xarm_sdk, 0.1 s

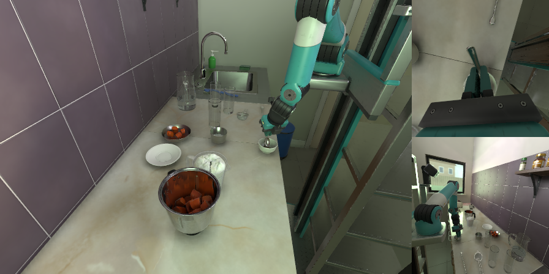R 415 83 83, 17 -44 -88, -90 -44 5, 5. Camera 470 876 568, 23 -79 -57, -96 -27 -1
arm.set_servo_cartesian([414.7, 82.9, 83.0, 176.7, -28.2, -62.2])
arm.set_gripper_position(47)

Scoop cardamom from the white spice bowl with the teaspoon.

arm.set_servo_cartesian([419.8, 87.2, 80.9, 176.7, -28.2, -65.2])
arm.set_gripper_position(0)
